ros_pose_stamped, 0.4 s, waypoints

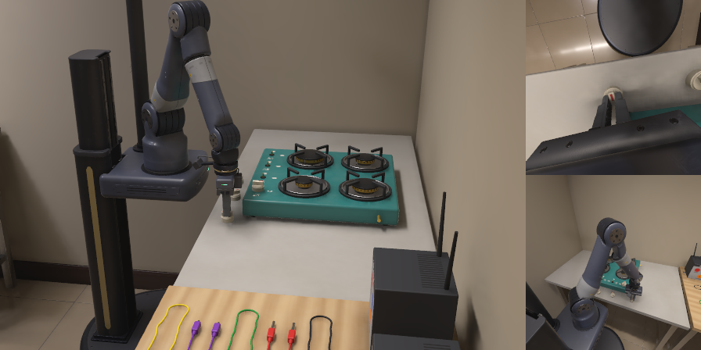R 304 -233 872, 0 0 -100, -13 99 0, 10. Base. Camera 634 -1807 1650, -13 91 -38, 99 14 0
pose: {position: {x: 0.3041, y: -0.2328, z: 0.8721}, orientation: {x: -0.065, y: 0.998, z: 0.000, w: 0.001}}
gripper: {position: 0.0099}
base: {forward: 0.0000, left: 0.0000, turn_left: 0.000}

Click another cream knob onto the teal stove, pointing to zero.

pose: {position: {x: 0.3089, y: -0.2075, z: 0.9550}, orientation: {x: -0.158, y: 0.988, z: -0.001, w: 0.002}}
gripper: {position: 0.0000}
base: {forward: 0.0000, left: 0.0001, turn_left: 0.000}
